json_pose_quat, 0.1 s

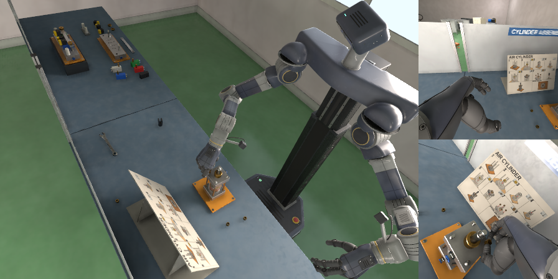R 546 -98 149, 0 -1 -100, 92 40 0, 3, tips 18 34 106, 18 58 108, 7 45 62, -10 43 56, -22 42 51. L 482 400 312, 11 -61 -79, -98 -18 0, 69, tips 15 -4 125, 24 -89 125, 6 -88 125, -10 -40 66, -21 -39 60. Base. Camera 999 371 1122, -44 -48 -76, -82 57 11
{"right": {"position": [0.546, -0.098, 0.149], "rotation": [0.001, 0.548, 0.837, -0.003], "gripper": 0.003, "thumb": [0.018, 0.034, 0.106], "index": [0.018, 0.058, 0.108], "middle": [0.007, 0.045, 0.062], "ring": [-0.010, 0.043, 0.056], "little": [-0.022, 0.042, 0.051]}, "left": {"position": [0.482, 0.400, 0.312], "rotation": [0.209, 0.725, -0.607, 0.249], "gripper": 0.069, "thumb": [0.015, -0.004, 0.125], "index": [0.024, -0.089, 0.125], "middle": [0.006, -0.088, 0.125], "ring": [-0.010, -0.040, 0.066], "little": [-0.021, -0.039, 0.060]}, "base": [0.000, 0.000, 0.000]}

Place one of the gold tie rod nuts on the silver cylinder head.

{"right": {"position": [0.546, -0.098, 0.148], "rotation": [0.001, 0.547, 0.837, -0.004], "gripper": 0.005, "thumb": [0.018, 0.031, 0.106], "index": [0.018, 0.060, 0.108], "middle": [0.007, 0.044, 0.063], "little": [-0.021, 0.041, 0.052]}, "left": {"gripper": 0.070, "little": [-0.022, -0.039, 0.059]}}
